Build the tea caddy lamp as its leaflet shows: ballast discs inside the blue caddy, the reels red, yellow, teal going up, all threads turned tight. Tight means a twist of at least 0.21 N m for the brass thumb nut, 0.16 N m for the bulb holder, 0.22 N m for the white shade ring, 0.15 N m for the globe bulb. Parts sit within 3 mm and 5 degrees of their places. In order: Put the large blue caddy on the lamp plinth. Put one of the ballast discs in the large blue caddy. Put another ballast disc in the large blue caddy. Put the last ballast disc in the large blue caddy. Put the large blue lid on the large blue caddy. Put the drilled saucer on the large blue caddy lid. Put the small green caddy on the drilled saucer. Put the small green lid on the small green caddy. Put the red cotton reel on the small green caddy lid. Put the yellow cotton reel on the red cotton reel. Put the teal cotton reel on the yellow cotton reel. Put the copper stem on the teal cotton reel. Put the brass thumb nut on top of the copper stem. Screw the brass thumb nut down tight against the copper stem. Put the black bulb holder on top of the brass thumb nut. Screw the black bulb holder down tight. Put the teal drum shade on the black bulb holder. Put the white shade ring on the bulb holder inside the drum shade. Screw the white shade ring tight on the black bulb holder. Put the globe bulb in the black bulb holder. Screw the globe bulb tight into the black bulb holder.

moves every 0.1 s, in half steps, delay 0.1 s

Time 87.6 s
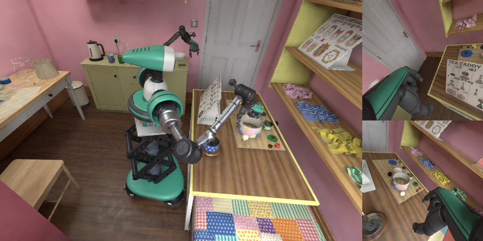C540 R585633418494599516592499539039t515510625i515583626m506544574r490540566l479539559e511640368 L531624614513598488427501431044t515494624i515413625m506456574r490460566l478461559e444634614

R503466501e492454498 L503468501498500501500e510474497
R503472501500500500500e493460499 L503474501e510480497
Re497478499 L503486501e503486496
R503496501 L503496501501500502500
hold
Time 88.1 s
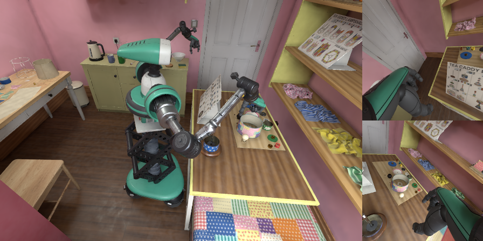C540 R585626418494599516592500539039t515510625i515583626m506544574r490540566l479539559e509630367 L532617615512598487427500431044t515494624i515413625m506456574r490460566l478461559e446628613

L500502500
hold
hold
hold
B499502497
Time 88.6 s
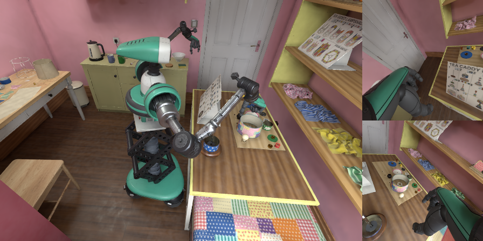C540 R586626419494599516592500539039t515510625i515583626m506544574r490540566l479539559e509630367 L532618615512599487427500431044t515494624i515413625m506456574r490460566l478461559e446628613

B498504491
B496506483
B494508477
B493510471
B492513465
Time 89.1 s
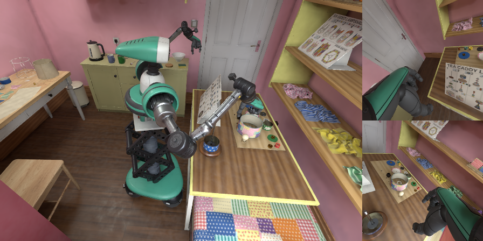C540 R581626415494599516593500536039t515510625i515583626m506544574r490540566l479539559e502630367 L536618613511599487425500434044t515494624i515413625m506456574r490460566l478461559e449628615

B490515459
B488518453
B488519447
B487522442
B486523437
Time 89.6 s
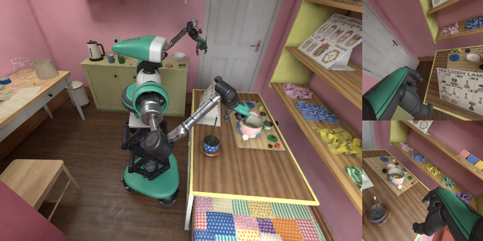C540 R562626403497599517598500521039t515510625i515583626m506544574r490540566l479539559e478630367 L546618606509599485416500446044t515494624i515413625m506456574r490460566l478461559e461628620

B484526432
B484527427
B483529424
B482530420
B481531417
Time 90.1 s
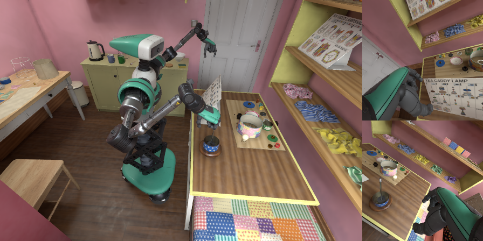C540 R529626390501599517600500498039t515510625i515583626m506544574r490540566l479539559e438630375 L562618591505599484405500467044t515494624i515413625m506456574r490460566l478461559e483628625

B481532414
B481533412
B480534409
B480535408
B480535407
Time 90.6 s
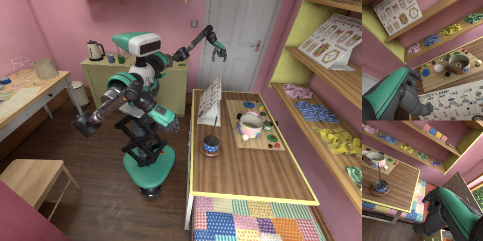C540 R485626385506599516595500468039t515510625i515583626m506544574r490540566l479539559e394630398 L575618567500599483400500497044t515494624i515413625m506456574r490460566l478461559e510628624

B479536407
B479535406
B479536406
B480535407
B480535409
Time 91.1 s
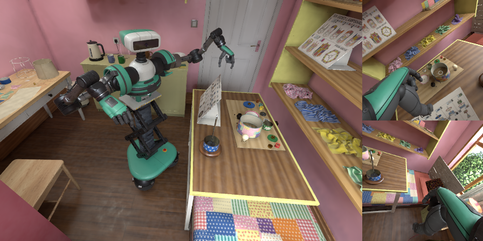C540 R437626395511599513580499440039t515510625i515583626m506544574r490540566l479539559e355630437 L581618539495598484404500529044t515494624i515413625m506456574r490460566l478461559e537628613

B481533411
B481533413
B481532415
B482531418
B483529421
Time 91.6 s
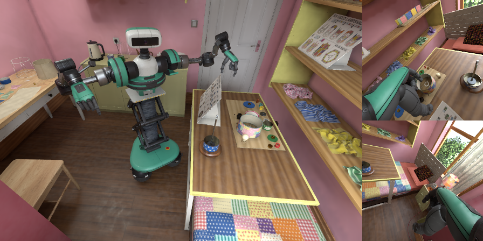C540 R398626418514599509558500418039t515510625i515583626m506544574r490540566l479539559e332630483 L579618511490599486418500557044t515494624i515413625m506456574r490460566l478461559e559628596

B483528426
B484526430
B485525434
B486523439
B487521444
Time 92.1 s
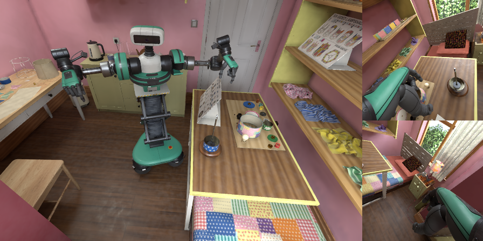C540 R371626446516599505535499406039t515510625i515583626m506544574r490540566l479539559e324630525 L570618490487598489435500576044t515494624i515413625m506456574r490460566l478461559e572628576

B489518450
B490516455
B491514462
B492512467
B493510474
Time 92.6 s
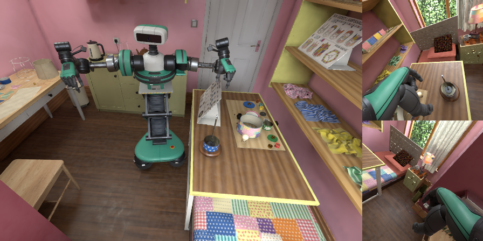C540 R358626468517599503519500402039t515510625i515583626m506544574r490540566l479539559e325630553 L561618477485599491448500586044t515494624i515413625m506456574r490460566l478461559e578628562

B495507480
B497505487
hold
hold
hold
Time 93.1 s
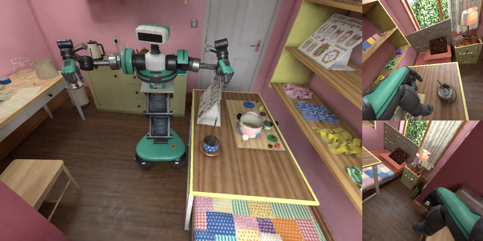C540 R354626476517599502512499401039t515510625i515583626m506544574r490540566l479539559e326630564 L558618473484598492454500589044t515494624i515413625m506456574r490460566l478461559e580628556

hold
hold
L519504517500490500500
L540510535498482501500
L562516555497472504500
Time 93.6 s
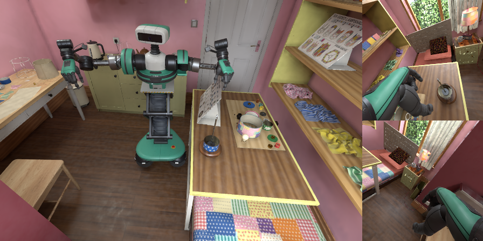C540 R354626476517599502512500401039t515510625i515583626m506544574r490540566l479539559e326630564 L559618474485599492452500588044t515494624i515413625m506456574r490460566l478461559e580628558

L575520566497466504500
L585524576497462504500
L592530580497462504500
L594536579497462504500e475462633
L595540578496464502500e469478613
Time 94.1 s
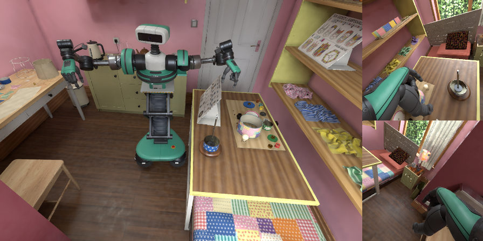C540 R354626476517599502512500401039t515510625i515583626m506544574r490540566l479539559e326630564 L577624490485598485429500571044t515494624i515413625m506456574r490460566l478461559e581619588

L596544575496468502500
L597546572496470502500
L596552570496472502500
L594556567496472502500
L595560564496474502500
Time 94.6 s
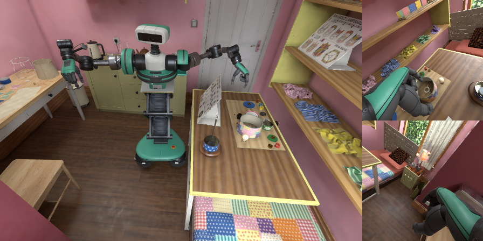C540 R354626476517599502512500401039t515510625i515583626m506544574r490540566l479539559e326630564 L601635508487597478413500549044t515494624i515413625m506456574r490460566l478461559e573615612

L595562560496476500500
L594566558496478500500
L592570555496478500500
L590574551496476500500
L590578547496476500500
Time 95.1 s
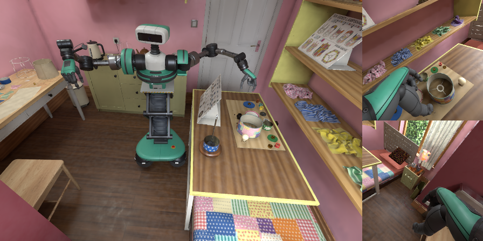C540 R354626476517599502512500401039t515510625i515583626m506544574r490540566l479539559e326630564 L625652523491596472405499530044t515494624i515413625m506456574r490460566l478461559e567616621

L589582542496474500500e508518493
L587584539497472499500
L586588535497468499500
L585588531496464497500
L585592526495460498500
